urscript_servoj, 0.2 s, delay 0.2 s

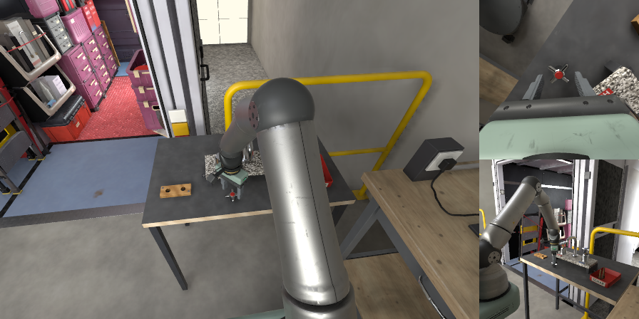R joints -6 39 5 105 -6 37 60, 545 87 55, 0 0 -100, 72 70 0, 62. Torso joints 541. Base. Head -8 44. Camera 14 138 736, 71 -11 -70, -15 -99 0
servoj([-0.0996, 0.6760, 0.0928, 1.8282, -0.0978, 0.6388, 1.0496])
rq_move(111)
set_torso([0.541])
set_base([0.000, 0.000, 0.0000])
set_head([-0.1468, 0.7703])

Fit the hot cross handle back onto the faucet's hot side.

servoj([-0.1052, 0.7258, 0.0834, 1.8288, -0.1006, 0.5880, 1.0518])
